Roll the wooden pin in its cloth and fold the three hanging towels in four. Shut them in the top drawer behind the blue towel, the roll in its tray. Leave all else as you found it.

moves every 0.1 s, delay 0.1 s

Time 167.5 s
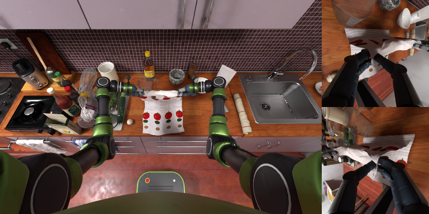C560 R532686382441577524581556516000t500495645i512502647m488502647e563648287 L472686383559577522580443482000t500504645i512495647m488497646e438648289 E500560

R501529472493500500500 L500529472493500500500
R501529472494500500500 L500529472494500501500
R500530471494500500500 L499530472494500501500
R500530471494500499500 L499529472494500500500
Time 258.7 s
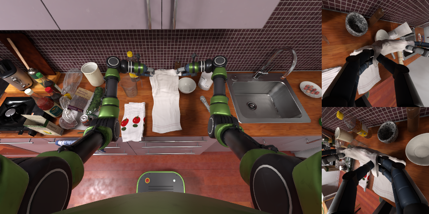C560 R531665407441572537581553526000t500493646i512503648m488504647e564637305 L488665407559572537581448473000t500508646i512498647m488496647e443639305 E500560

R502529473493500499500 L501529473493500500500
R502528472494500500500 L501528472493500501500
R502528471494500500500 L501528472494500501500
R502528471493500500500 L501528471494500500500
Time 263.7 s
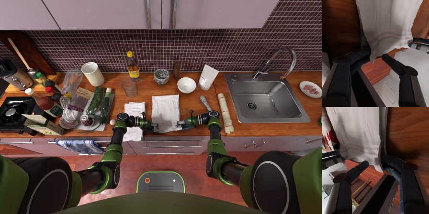C560 R535730345441581501581559500029t500476645i512522646m488523646e561654271 L491729342559581500581441499029t500524646i512478646m488477647e445656265 E500560

R510497499t500501500 L489497499t500499500m500501500
R513497499 L487498498
R515497499 L485497498
R516497499 L483497499
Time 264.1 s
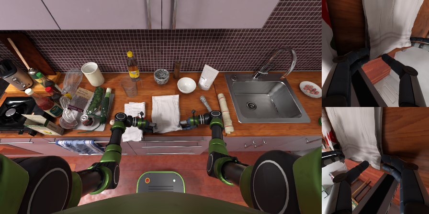C560 R538729345441581501581559500029t500477645i512522647m488522646e562654271 L487729341559581500581441499028t500523646i512478647m488478647e444656264 E500560

R517495499 L482494499
R517491499 L482491499
R516485499 L484486499
R513482499 L487482499
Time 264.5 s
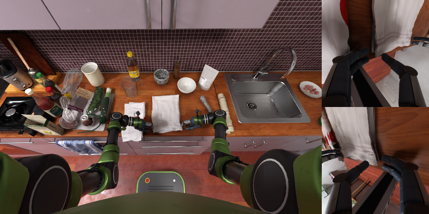C560 R544727344441581501581559500029t500477645i512522647m488522646e564654271 L481727341559581500581441499028t500523646i512478647m488478647e443656264 E500560

R508485499 L492485499
hold
hold
L499499499
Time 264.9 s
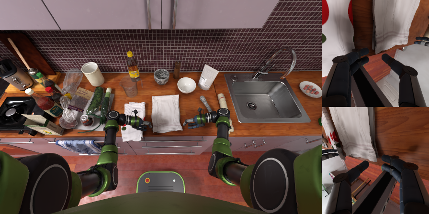C560 R547723345441581501581559500029t500477645i512522647m488522646e564654270 L478722342559581500581441499028t500523646i512478647m488478647e443656262 E500560

hold
R500499499
hold
hold
R499499498
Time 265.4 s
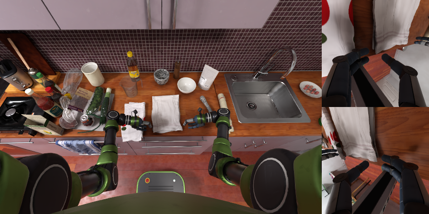C560 R547722345441581501581559500029t500477645i512522647m488522646e564654270 L478722342559581500581441499028t500523646i512478647m488478647e443656262 E500560

hold
hold
R500499499
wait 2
L500499499
hold
Re500505500 Le500505498
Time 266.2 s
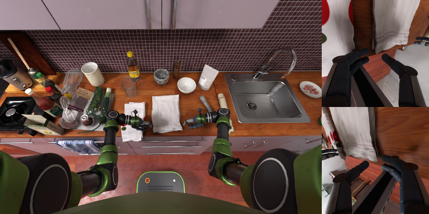C560 R547722344441581501581559500029t500477645i512522647m488522646e564654270 L478722342559581500581441499028t500523646i512478647m488478647e443656262 E500560

Re499510498 L500499499e501510497
R500498499e498514496 Le501514495
Re498516496 Le501516495
Re498519496 Le501518495
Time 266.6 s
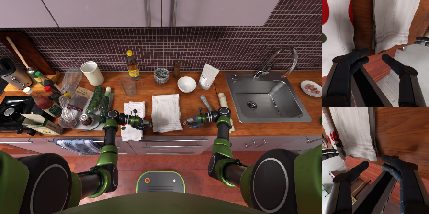C560 R547719344441581501581559500029t500477645i512522647m488522646e564654269 L478719342559581500581441499028t500523646i512478647m488478647e443656261 E500560

Re498521495 Le501521494
Re498524495 Le501523494
Re498526495 Le501525494
Re498527496 Le501526495
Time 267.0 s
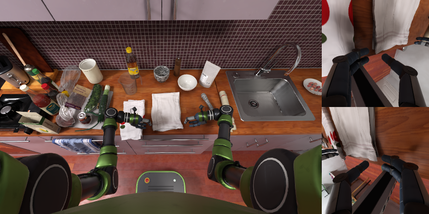C560 R547712344441581501581559500029t500477645i512522647m488522646e563654267 L478713342559581500581441499028t500523646i512478647m488478647e443655259 E500560

Re498527496 L500498499e501527495
Re499527497 Le501527496
Re499527498 L500499499e501527497
Re499527498 Le500527498
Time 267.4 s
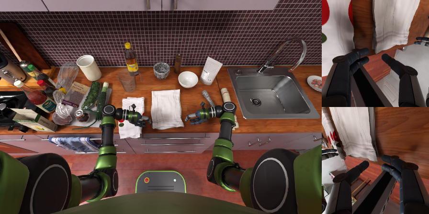C560 R547702345441581501581559500029t500477645i512522647m488522646e562655265 L478702342559581500581441499028t500523646i512478647m488478647e444657257 E500560

Re500527499 Le500527498
Re500527500 Le500527499
Re500527501 Le500527500
R499500499e500527501 Le500527500
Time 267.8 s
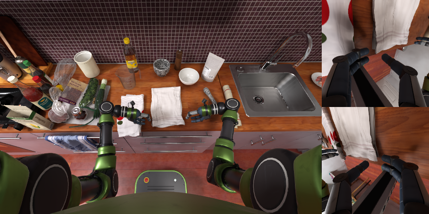C560 R547694345441581501581559500029t500477645i512522647m488522646e562654264 L478694342559581500581441499028t500523646i512478647m488478647e444656256 E500560

Re500525502 Le500526501
Re501522502 L500500499e500523501
Re501518502 Le500519502
R500500499e501515503 L500500499e500515502
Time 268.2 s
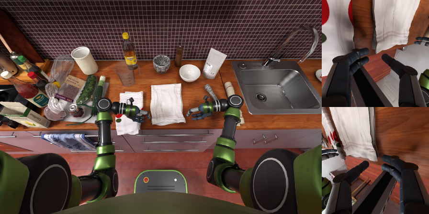C560 R547685345441581501581559500029t500477645i512522647m488522646e561655264 L478685342559581500581441499028t500523646i512478647m488478647e444657257 E500560

Re501512502 Le500512501
hold
R500500499
hold
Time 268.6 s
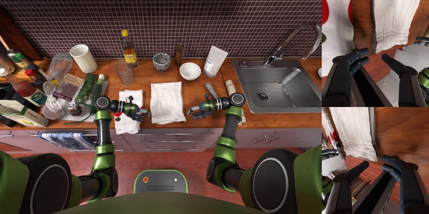C560 R547682345441581501581559500029t500477645i512522647m488522646e562655264 L478682342559581500581441499028t500523646i512478647m488478647e444657257 E500560

hold
R496498499500500497500t500492500i500508500m500508500 L503498507500499503500t500507500i500493500m500492500
R491496500500500493500t500486500i500514500m500514500 L508495516500499507500t500514500i500486500m500486500
R484493501500500487500i500512500 L513491529500499513500i500488500
R479491502500500483500 L518489540501500517500
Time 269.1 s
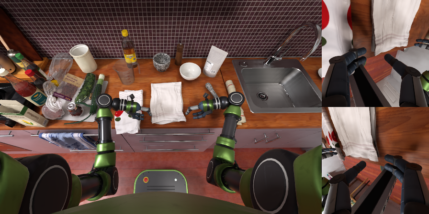C560 R545682345445583501583555499047t500467645i512532647m488531647e561655264 L480682345555583500583445500046t500532646i512469647m488469647e444656259 E500560

R475490503500500481500 L521488546501500520500
R474491503500500481500 L523489548501499520500
R473493504500500482500 L525491548501499518500
R473496504501500485500 L526494547502499515500
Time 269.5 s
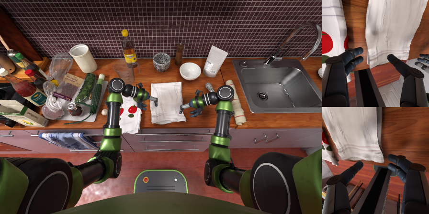C560 R536679346467594500594533499056t500463645i512536647m488536646e558656264 L488678362533594500594467500055t500537646i512465647m488465647e447653278 E500560

R472499505501499487500 L528498547502499513500
R471501505501500488500 L528502547501500512500
R471502506500500488500 L529504547501500512500
R471503506500500489500 L529505546501500512500
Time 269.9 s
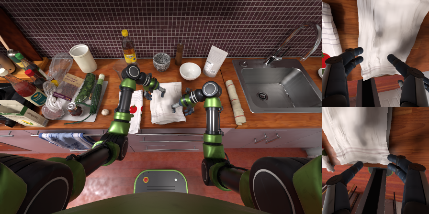C560 R528679348480598500598520500056t500463645i512536647m488536646e556655266 L496679377520598501598480500055t500537646i512465647m488464647e452647291 E500560

R471504506500500489500 L530505546502499511500
R471504506501500489500 L529505546502499511500
R472506506501500489500 L529507545501500511500
R474509505500500490500 L527510542501500511500
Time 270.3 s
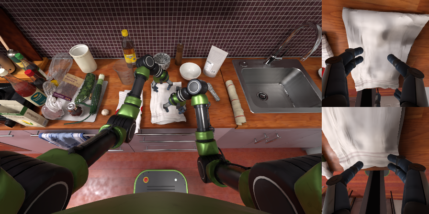C560 R519681350494600500600506500056t500463645i512536647m488536646e553655269 L506681392506600502600494500055t500537646i512465647m488464647e460637306 E500560

R480515504500500493500 L519515531
R487519502 L509519519
R494516499 L502515507
L500508502
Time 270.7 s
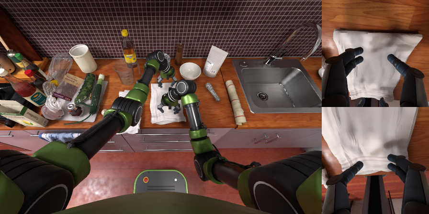C560 R513686352502600499600498500056t500463645i512536647m488536646e549654271 L511686402498600502600502500055t500537646i512465647m488464647e468623318 E500560

R499502498 L499502499501500500500
hold
hold
hold
hold
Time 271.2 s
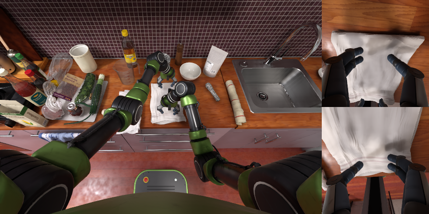C560 R513687352502600500600498500056t500463645i512536647m488536646e550654271 L512688403498600503600502500055t500537646i512465647m488464647e468622319 E500560

hold
hold
L499499498
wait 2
R499500499
R498504499 L499503499
R498508499 L498507498
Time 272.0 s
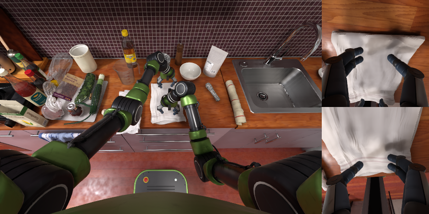C560 R513687352501600500600499500056t500463645i512536647m488536646e550654271 L511688403498600503600502500055t500537646i512465647m488464647e468622319 E500560

R497511500 L497510498
R497511500 L497511498
R496511500 L497511499
R497511499 L497510499
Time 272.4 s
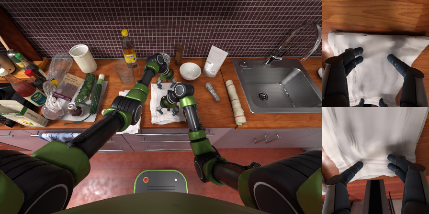C560 R512691352502600500600498500056t500463645i512536647m488536646e550654270 L511691403498600503600502500055t500537646i512465647m488464647e468622319 E500560

R498509499 L498508499
R499506499 L498505498
R499505499 Lm500499500
R499504499 L499503499i500499500
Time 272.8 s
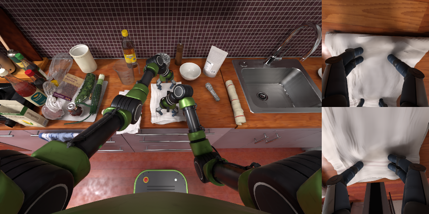C560 R511693353501600500600499500056t500463645i512536647m488536646e549654271 L510693404498600504600502500055t500537645i512465647m488465646e467621320 E500560

R499502499m500499500 L499502499500500500500
Rt500499501
hold
Lm500498500
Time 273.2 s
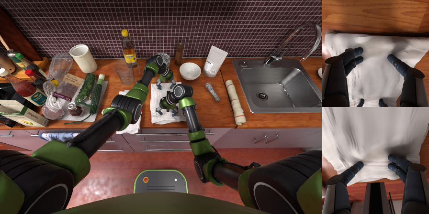C560 R511693353501600500600499500056t500464645i512537646m488537646e549654271 L510693404499600504600501500055t500537645i512465647m488465646e467621321 E500560

Ri500499500
Rt500498500 Li500498500m500498501
hold
Rm500498500
Rt500505500i500495500m500495500 Lt500495500i500505500m500505500
hold
Ri500495500m500495500 Lt500495500m500505500
R500502499t500505500i500495500m500495500 Lt500495500i500505500m500505500
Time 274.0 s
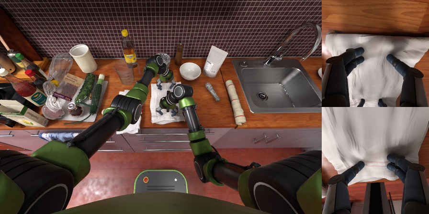C560 R511693353501600500600499500050t500466645i512534646m488534646e549654271 L510693404498600504600502500050t500534645i512467646m488467647e467621320 E500560

Rt500505500i500495500m500495500 Lt500495500i500505500m500505500
Rt500505500i500495500m500495500 Lt500495500i500505500m500505500
Rt500505500i500495500m500495500 Lt500495500i500505500m500505500
Rt500505500i500495500m500495500 Lt500495500i500505500m500505500
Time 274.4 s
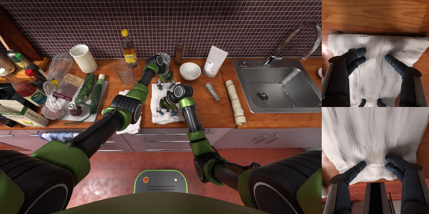C560 R511693353501600500600499500042t500471645i512530646m488529646e549654271 L510693404498600504600502500042t500530645i512472647m488471647e467621320 E500560

Rt500505500i500495500m500495500 Lt500495500i500505500m500505500
Rt500505500i500495500m500495500 Lt500495500i500505500m500505500
Rt500505500i500495500m500495500 L499501498t500495500i500505500m500505500
Rt500505500i500495500m500495500 L499502498t500495500i500505500m500505500
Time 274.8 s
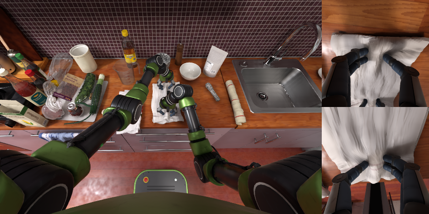C560 R511693353501600500600499500032t500476645i512525646m488524646e550654271 L510693404498600504600502500032t500525645i512477647m488476647e468621320 E500560

Rt500505500i500495500m500495500 Lt500495500i500505500m500505500
Rt500505500i500495500m500495500 Lt500495500i500505500m500505500
Rt500505500i500495500m500495500 Lt500495500i500505500m500505500
Rt500505500i500495500m500495500 Lt500495500i500505500m500505500
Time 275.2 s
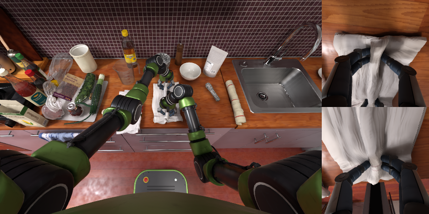C560 R511693353501600500600499500022t500481645i512520646m488520646e549654271 L510693404498600504600502500021t500520645i512482647m488481647e467621320 E500560

Rt500505500i500495500m500495500 Lt500495500i500505500m500505500
Rt500505500i500495500m500495500 Lt500495500i500505500m500505500
Rt500501500i500495500m500495500 Lt500495500i500505500m500505500
Ri500494500m500494500 Lt500495500i500506500m500505500
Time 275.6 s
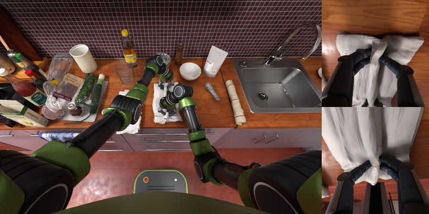C560 R511693353501600500600499500016t500484646i512516647m488516647e550654271 L510693404498600504600502500012t500515646i512486647m488486647e467621320 E500560

Ri500494499m500494499 Lt500499500i500506500m500506500
Ri500493499m500493499 Li500507499
Ri500493499m500493499 Li500508499m500507499
L500502498i500508499m500507499
R500502499t500508498i500494498m500494498 Lt500497499i500503499m500503499
Rt500518492i500487494m500487494 Lt500487495i500510495m500509496
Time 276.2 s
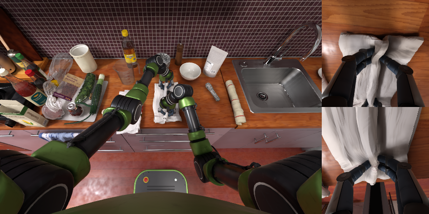C560 R511693353502600500600498500013t500482646i512512648m488512648e550654271 L510693404498600504600502500008t500516646i512491648m488490648e467621320 E500560

Rt500527487i500480490m500480490 Lt500477489i500518491m500517492
Rt500527485i500479489m500479489 Lt500471485i500523488m500522489
Rt500524488i500479490
R499502498t500522488 Lt500474486m500520490
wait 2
R500502498500500500500
